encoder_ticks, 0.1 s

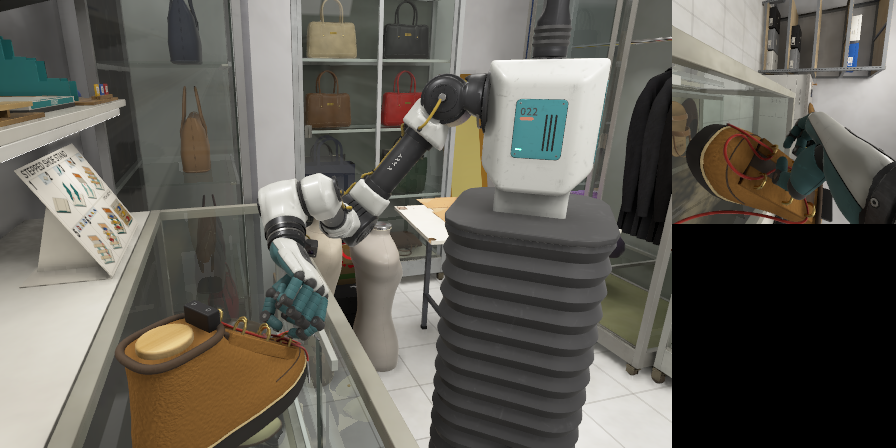R joints 10 35 115 59 -67 -79, 528 -290 99, 70 -13 -70, 17 98 0, 6, tips 18 32 106, 18 62 108, 6 44 74, -10 40 66, -21 39 59. Torso joints 407. Base. Camera 998 20 446, -86 -41 -31, -43 90 0
2163,2442,3353,2714,1291,1147,6,18,32,106,18,62,108,6,44,74,-10,40,66,-21,39,59,407,0,0,2048

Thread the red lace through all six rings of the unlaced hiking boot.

2124,2471,3397,2709,1326,1187,5,18,33,106,18,61,108,6,43,74,-10,40,66,-21,39,60,407,0,0,2048
